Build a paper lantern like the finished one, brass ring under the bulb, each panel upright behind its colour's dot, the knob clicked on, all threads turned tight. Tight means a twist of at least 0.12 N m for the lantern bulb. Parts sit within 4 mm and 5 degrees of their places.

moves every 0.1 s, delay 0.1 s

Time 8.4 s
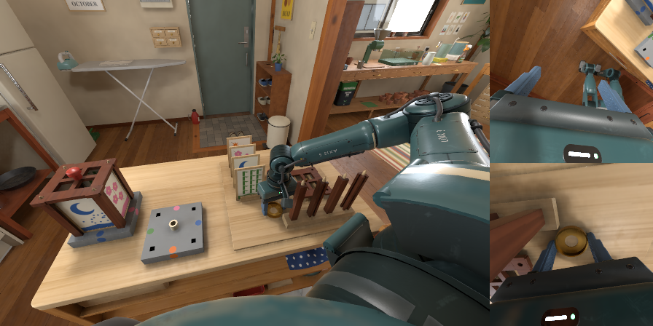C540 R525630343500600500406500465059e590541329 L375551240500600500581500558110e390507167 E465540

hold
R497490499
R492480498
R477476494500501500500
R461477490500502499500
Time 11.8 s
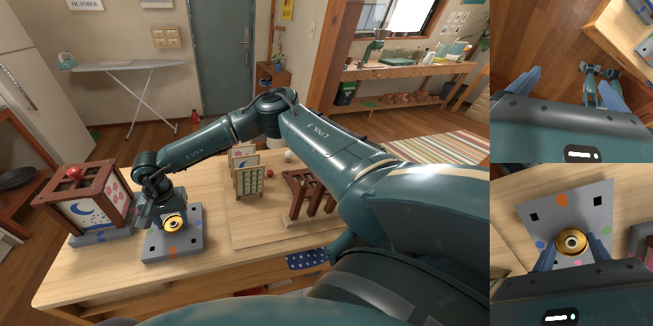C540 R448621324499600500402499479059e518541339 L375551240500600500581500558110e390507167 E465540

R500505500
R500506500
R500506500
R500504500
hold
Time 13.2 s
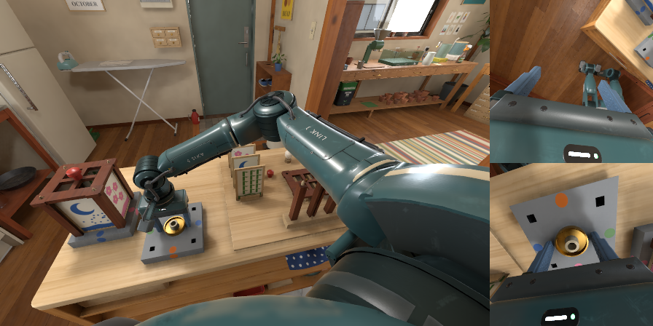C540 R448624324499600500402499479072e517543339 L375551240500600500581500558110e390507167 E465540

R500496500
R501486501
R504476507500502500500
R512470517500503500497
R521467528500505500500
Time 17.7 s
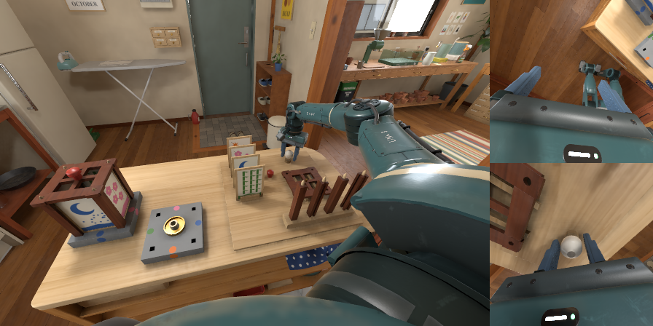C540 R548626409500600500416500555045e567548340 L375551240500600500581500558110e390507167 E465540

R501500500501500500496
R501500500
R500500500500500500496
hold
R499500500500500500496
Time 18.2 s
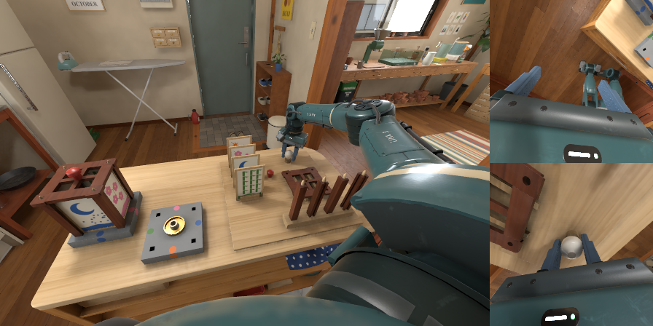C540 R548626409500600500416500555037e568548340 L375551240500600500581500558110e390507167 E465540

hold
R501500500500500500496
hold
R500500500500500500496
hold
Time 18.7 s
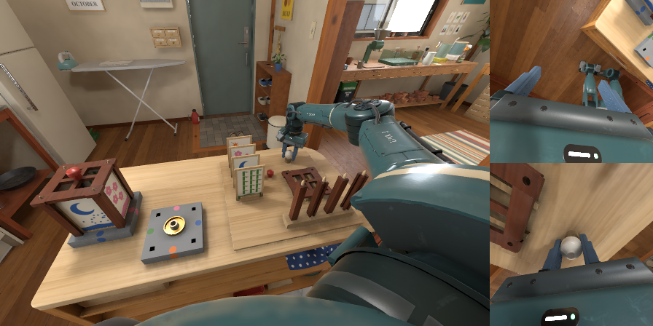C540 R548626409500600500416500555033e568548340 L375551240500600500581500558110e390507167 E465540

R500500500500500500505
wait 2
R499488500
R497475498500499500500
R488464491500495500500
R479460482500490500500
R469456475499486500500
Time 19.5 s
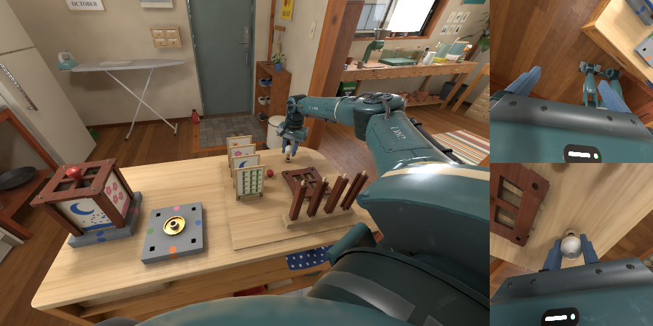C540 R546617407500600500415500552033e572543339 L375551240500600500581500558110e390507167 E465540

R464455471499483500500
R460457469499481500500e505480496
R458460468499480500500
R455465466499478500500
R453471465499476500500
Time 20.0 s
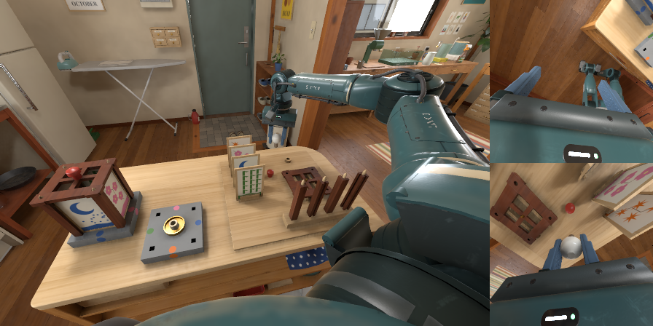C540 R525592390500600500402500519033e576531336 L375550240500600500581500558110e390507167 E465540

R451478464500474501500
R448483462500471501500
R448490460499470500500e476490507
R448496459499470500500e471491508
R450504458499469501500e471494507
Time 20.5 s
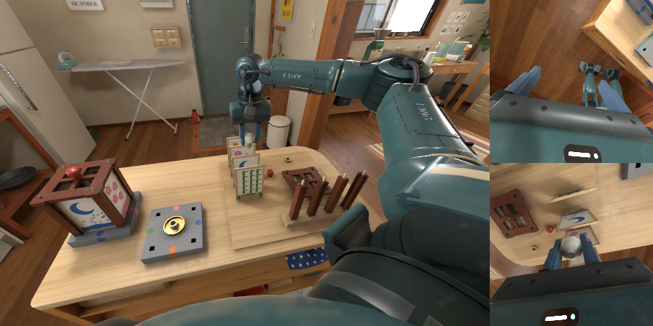C540 R501583372500600501403500474033e568528339 L375550240500600500581500558110e390507167 E465540

R452511458499469501500
R453517458500469500500
R453521457500470500500
R455526458500472501500
R457529460500474501500
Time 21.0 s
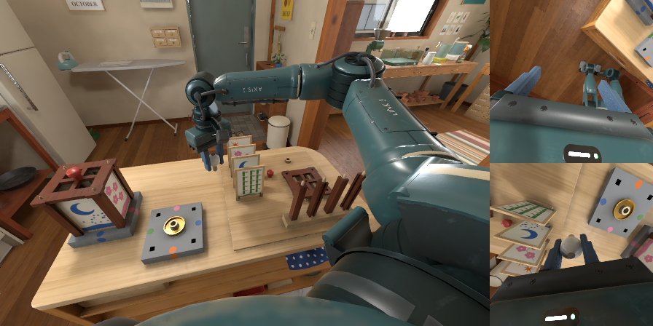C540 R473591348500600500436500423033e546529343 L375551240500600500581500558110e390507167 E465540

R457532460500476501500e456512499
R458534462500479501500e454514496
R463532466500482500500e456514493
R469529472500485500500
R480523482500490501500
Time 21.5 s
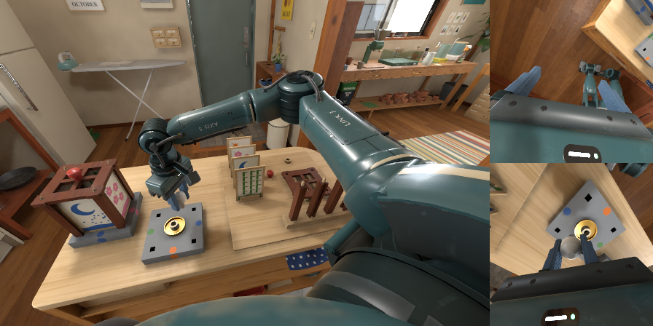C540 R452607328500600500471500404033e522536340 L375551240500600500581500558110e390507167 E465540

R490519491500495501500
R497511497
hold
hold
hold
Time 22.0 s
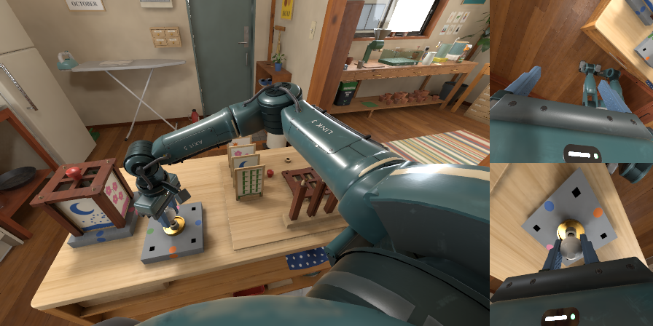C540 R448614324499600500478500403033e519539339 L375550240500600500581500558110e390507167 E465540

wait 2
R500502500
R500505500
R500506500
R500506500
R500506500
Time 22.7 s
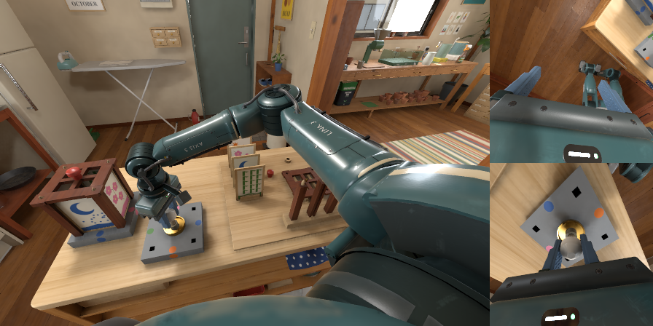C540 R448616324499600500478500403033e519540339 L375550240500600500581500558110e390507167 E465540

R500506499
hold
R500501499
R500501499499500500500
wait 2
R500501500499523500500
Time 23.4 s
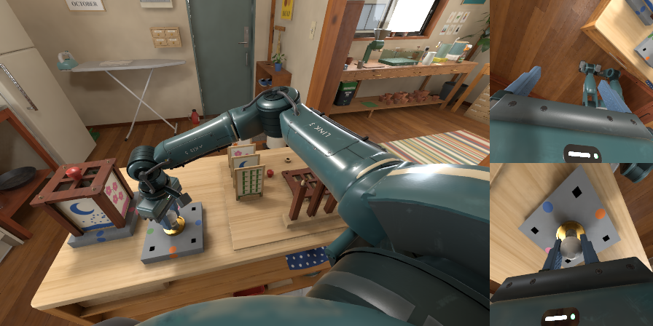C540 R448617324499600501477500403033e518541339 L375550240500600500581500558110e390507167 E465540

R500501500499547500500
R500501500500558500500
R499501500500559500500
R499501500500559500500e499499500
R499501500500558501500
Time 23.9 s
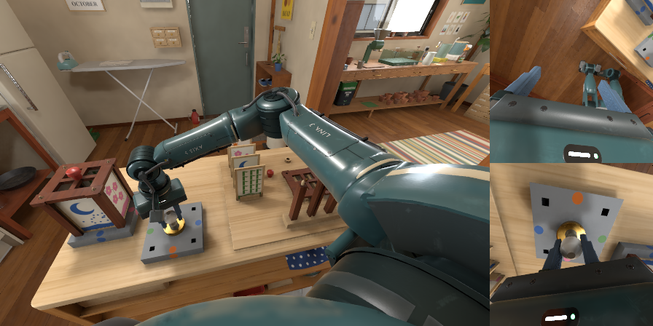C540 R448618324500600500407500463033e518541339 L375550240500600500581500558110e390507167 E465540

R499501500500559501500
R499501500500559500500e499499500
R499501500500559500500
R499501501500558501500
R499501501500558500500e500498500
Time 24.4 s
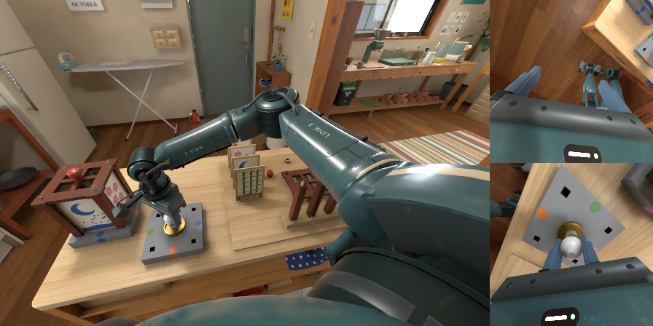C540 R448618324500600500422500563033e518542339 L375551240500600500581500558110e390507167 E465540

R500501501500559500500
R500501501500559500500
R500501501500559500500
R500501501500558500500
R500501501500558500500e499497499 Le501500500
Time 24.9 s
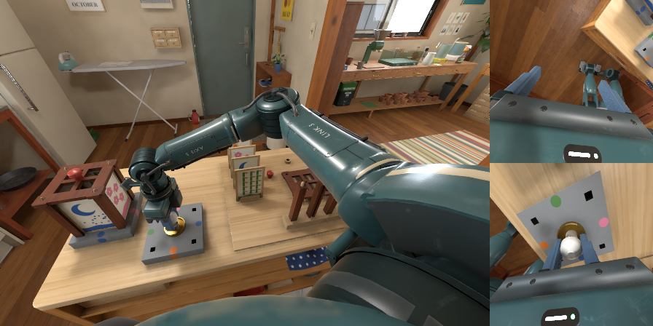C540 R448619324499600500517501599033e518542339 L375552240500600500581500558110e390507167 E465540

R500501501500559500500
R500501501500559500500
R500501501500559499500
R501501501500559499500
R501501501500558500500e499497499 Le501500500
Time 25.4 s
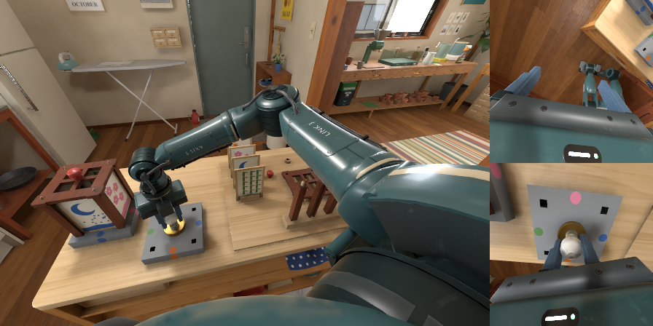C540 R448618324499600500595501532033e518540339 L375551240500600500581500558110e390507167 E465540

R501501500500558499500
R501501500500559499500
R501501500500559499500
R501501500500558499500
R501501500500554499500
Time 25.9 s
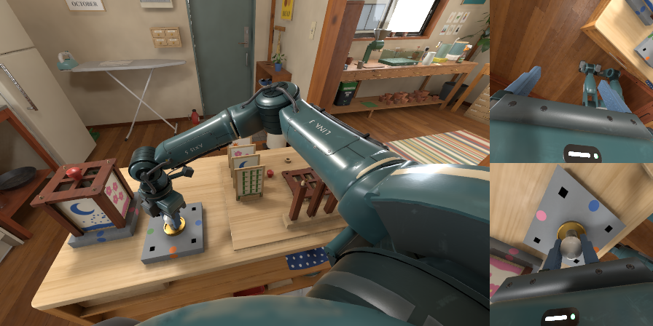C540 R448618324499600500575501433033e518539339 L375551240500600500581500558110e390506167 E465540

R501501500500535499500
R501501500500514499500
hold
hold
R501501500500500500511
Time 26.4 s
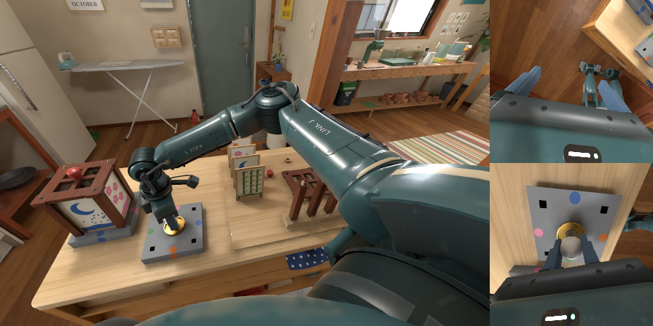C540 R448618324499600500550501413033e518539339 L375551240500600500581500558110e390506167 E465540

hold
hold
hold
R499500499500495500500
R499500500500475500500
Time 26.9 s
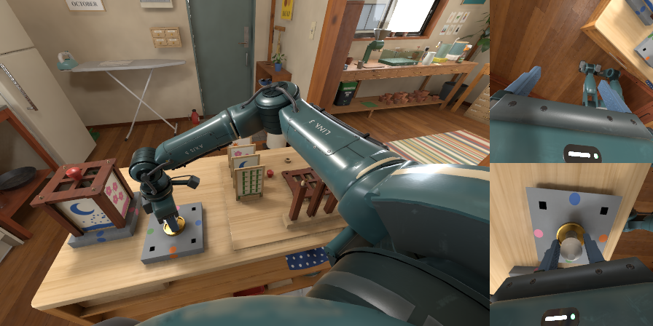C540 R448618324499600500552501415044e518539339 L375551240500600500581500558110e390506167 E465540

R499500500500453500500e500499500
R500500500500441500500 Le499502500
R500500500500439500500
R500500500500438500500
R499499501500439500500e500500500
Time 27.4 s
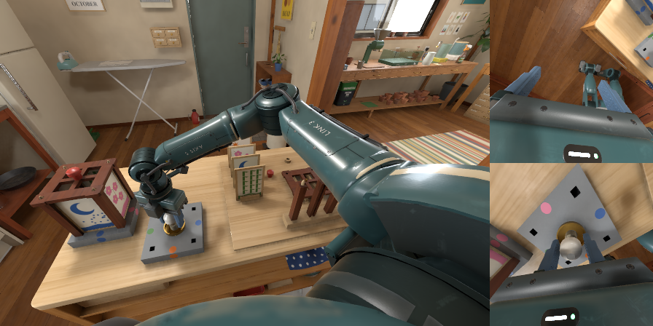C540 R448618324499600500600501497044e518540339 L375551240500600500581500558110e390507167 E465540

R500500500500439500500
R500501500500439500500
R500501500500439500500
R500500500500438500500
R500499500500438500500e501499500
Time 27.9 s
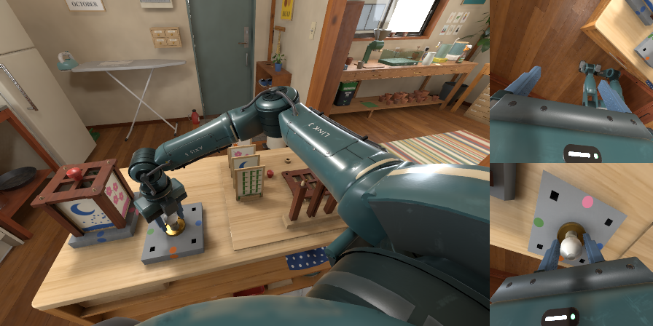C540 R448619324499600500547500588044e518541339 L375551240500600500581500558110e390507167 E465540

R500500500500439500500
R500500500500438500500
R500500500500439500500
R500500500500439500500
R500500500500439500500
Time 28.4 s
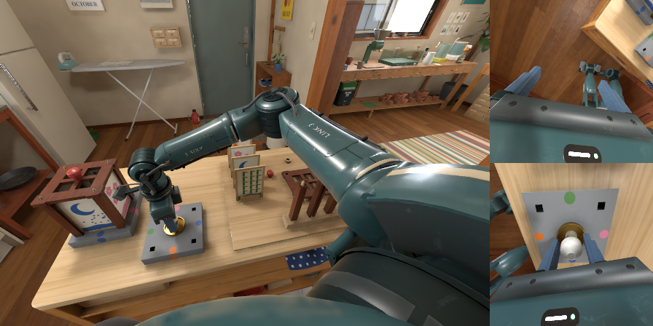C540 R448619324500600500441499581044e518542339 L375551240500600500581500558110e390507167 E465540

R500500500500439500500e500499501
R500500500500438500500
R500500500499438500500
R500500500499439500500
R500500501500439500500
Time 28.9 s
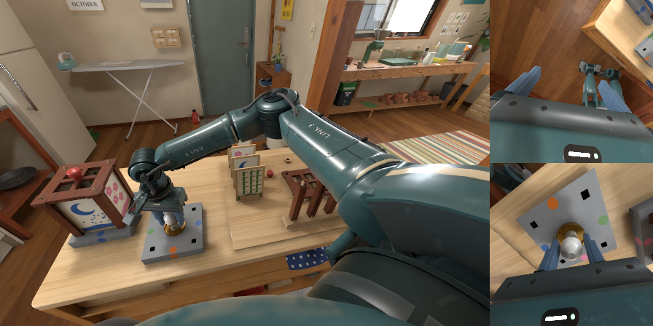C540 R448619324499600500401499483044e519542339 L375551240500600500581500558110e390507167 E465540

R500500500500438500500e499498500
R500500500500439500500
R499500500500439500500
R500500500500439500500
R500500500500443500496
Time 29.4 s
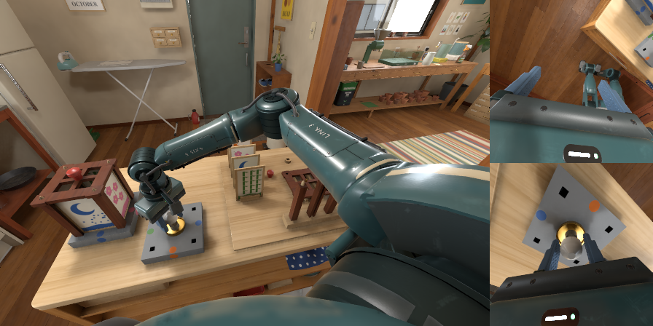C540 R448619324500600500471500404044e518542339 L375551240500600500581500558110e390507167 E465540

R500500500500463500500
R500500500500485500496
R500500500500497500496
R500500500500500500496
R500500500500501500496
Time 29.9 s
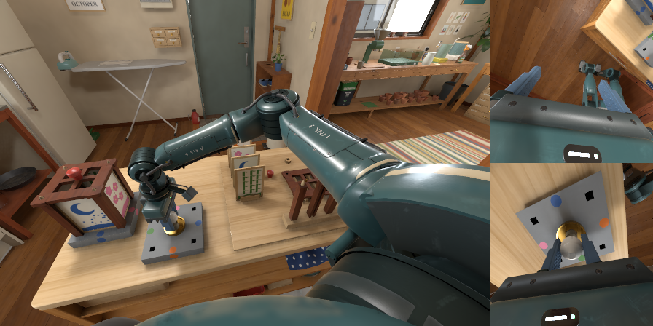C540 R448619324499600500505500400035e519542339 L375551240500600500581500558110e390507167 E465540

R500500500500501500496
hold
R500500500500500500496
hold
R500500500500500500505
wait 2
R500500500500525500500
R500501500500550500500e499497500
R500501500500560500500
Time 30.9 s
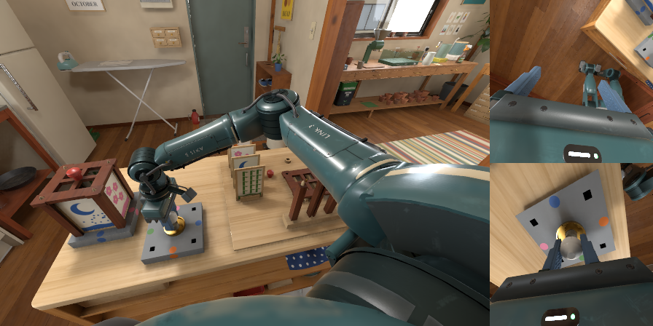C540 R448619324499600500480500402034e518542339 L375551240500600500581500558110e390507167 E465540

R500501500500561500500
R500501500500561500500
R500501500500561500500
R500501500500561500500
R500501500500561500500e499498501
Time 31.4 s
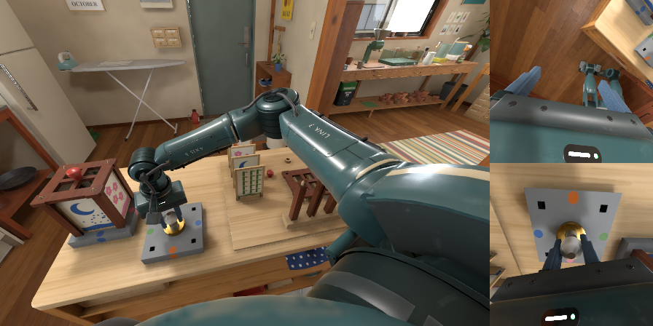C540 R448619324499600500407499463034e518542339 L375551240500600500581500558110e390507167 E465540

R500501500500561500500
R500501500500562500500
R500501500500562500500
R500501500500562500500
R500501500500561500500e498498500
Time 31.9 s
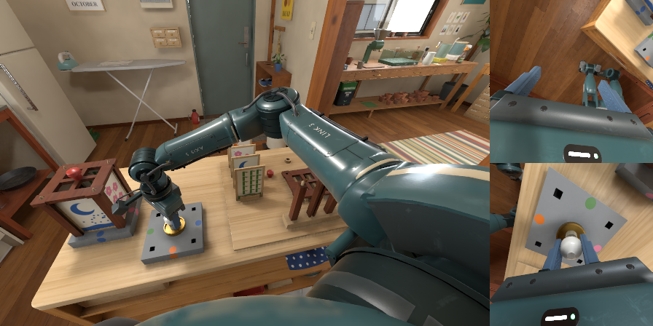C540 R448619324499600500434499575034e518542339 L375551240500600500581500558110e390507167 E465540

R499501500500562500500
R499501500500562500500
R499501500500562500500
R499501500500561500500e499497499 Le501500500
R499501500500561500500
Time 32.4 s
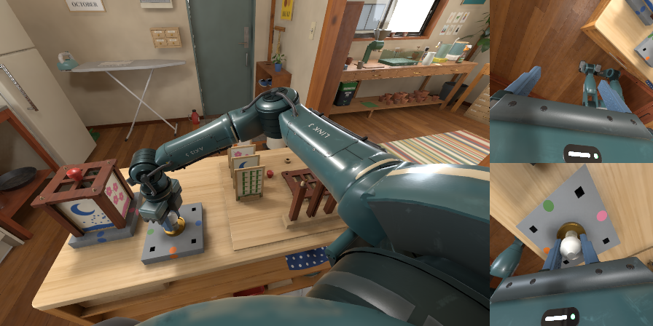C540 R448619324499600500539500592034e518541339 L375551240500600500581500558110e390507167 E465540

R499501500500561500500
R499501501500562500500
R500501501500562500500
R500501501500562500500e500498500
R500501501500561500500
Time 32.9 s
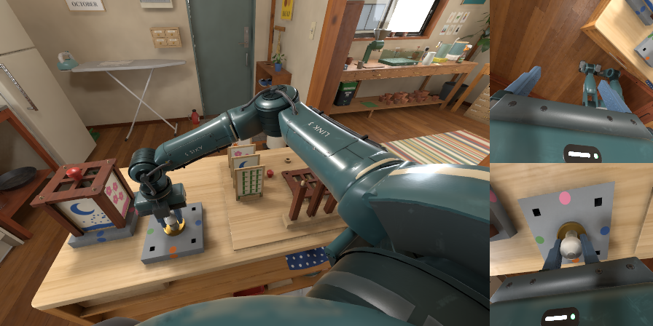C540 R448619324499600500600501506034e518540339 L375551240500600500581500558110e390506167 E465540

R500501501500562500500
R500501501500562500500e498497499
R500501501500557500500
R500500501500536500500
R500500501500514500500
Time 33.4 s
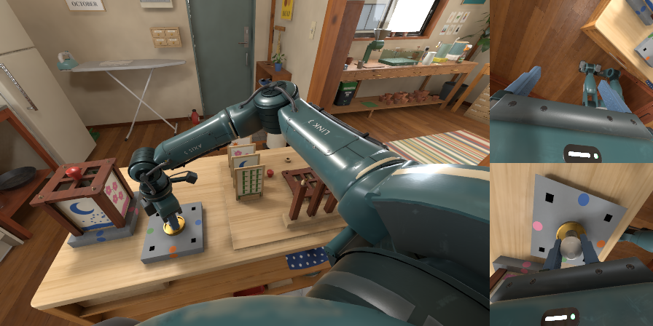C540 R448618324499600500554500416034e517538339 L375550240500600500581500558110e390506167 E465540

hold
hold
R500500500500500500510
hold
R500500500
